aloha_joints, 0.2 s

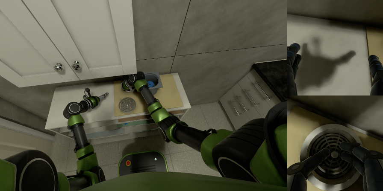R joints -22 22 77 29 -75 71, 662 38 837, 57 1 -82, 39 -88 26, 19, tips 0 -19 145, 12 17 146, -12 18 146. L joints 18 -8 112 51 -74 58, 565 265 880, 74 6 -67, 8 -100 0, 126, tips 0 75 145, 12 -74 147, -12 -74 147. Torso joints 615. Camera 100 -8 1605, 51 -7 -86, -13 -99 0
[0.309, -0.135, 1.961, 0.898, -1.299, 1.016, 1.00, 0.000, 0.075, 0.145, 0.012, -0.074, 0.147, -0.012, -0.074, 0.147, -0.383, 0.377, 1.351, 0.504, -1.309, 1.235, 0.15, 0.000, -0.019, 0.145, 0.012, 0.017, 0.146, -0.012, 0.018, 0.146, 0.615]

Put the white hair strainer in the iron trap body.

[0.309, -0.135, 1.961, 0.898, -1.299, 1.016, 1.00, 0.000, 0.075, 0.145, 0.012, -0.074, 0.147, -0.012, -0.074, 0.147, -0.382, 0.376, 1.350, 0.504, -1.307, 1.233, 0.08, 0.000, -0.014, 0.145, 0.012, 0.014, 0.146, -0.012, 0.014, 0.146, 0.615]
